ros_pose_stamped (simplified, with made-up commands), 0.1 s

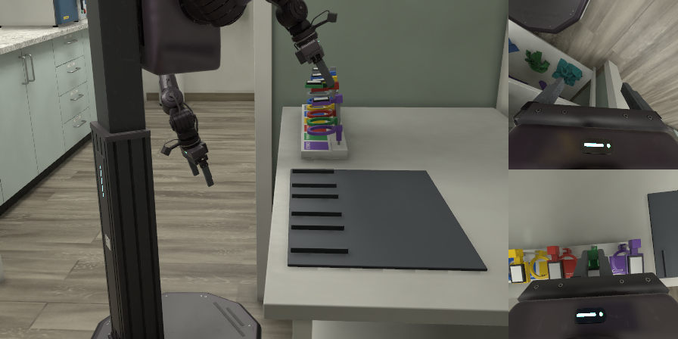R 439 -129 1003, 42 -27 -87, -54 -84 0, 17. L 221 269 637, 30 0 -96, 0 100 0, 110. Base. Camera -487 -1441 1305, 44 84 -33, 88 -47 -1
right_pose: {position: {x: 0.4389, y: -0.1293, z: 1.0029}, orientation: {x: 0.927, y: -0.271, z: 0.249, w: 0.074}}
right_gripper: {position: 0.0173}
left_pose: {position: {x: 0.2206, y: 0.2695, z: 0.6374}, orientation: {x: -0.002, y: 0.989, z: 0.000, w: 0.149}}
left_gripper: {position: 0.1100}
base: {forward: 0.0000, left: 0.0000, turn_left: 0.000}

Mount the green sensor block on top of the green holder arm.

right_pose: {position: {x: 0.4467, y: -0.1347, z: 1.0013}, orientation: {x: 0.926, y: -0.270, z: 0.254, w: 0.076}}
right_gripper: {position: 0.0004}
left_pose: {position: {x: 0.2206, y: 0.2693, z: 0.6375}, orientation: {x: -0.002, y: 0.989, z: 0.000, w: 0.149}}
base: {forward: 0.0001, left: -0.0001, turn_left: 0.000}
